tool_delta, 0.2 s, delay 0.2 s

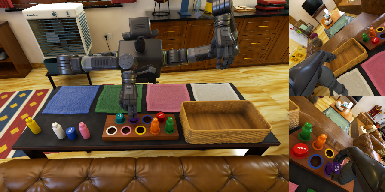R -57 492 481, 0 100 0, 0 0 -100, 32, tips 15 22 124, 24 69 125, 6 70 125, -10 43 56, -22 42 51. L 312 313 625, 0 100 0, -1 0 100, 96, tips 15 12 123, 21 -106 124, 4 -106 125, -13 -107 122, -28 -104 102. Base. Camera 572, -1 64 77, 100 2 0

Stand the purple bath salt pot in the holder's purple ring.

R499501504500500500485t501514497i499493498m500493498r500500500l501499501 L500500500 B500500500
